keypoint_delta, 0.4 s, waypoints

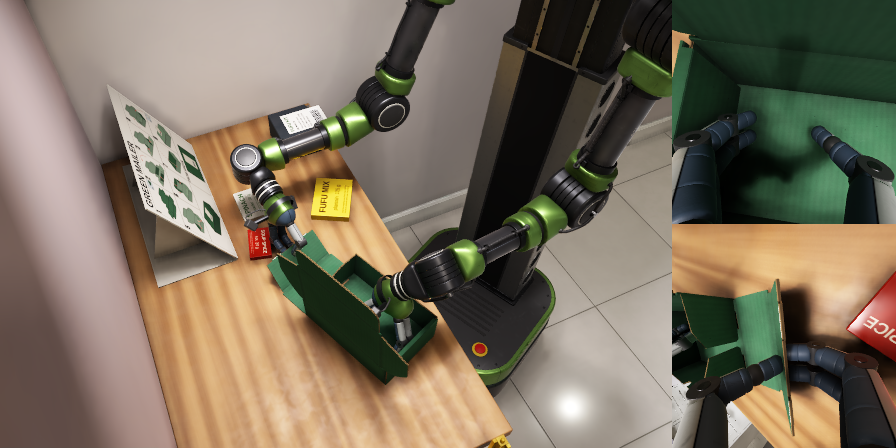R -111 1123 792, 28 83 -48, -59 54 59, 0, tips 0 -8 129, 12 8 130, -12 7 130. L 72 1136 580, -25 90 -36, -74 6 67, 60, tips 0 39 145, 12 -38 147, -12 -38 147. Base. Camera 1158, -1 79 62, 100 1 0

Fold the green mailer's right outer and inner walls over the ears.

R533456474468518513466512514t500507496i500495497m500495498 L504515500497501505505503499t500501500i500500500m500500502 B500500500
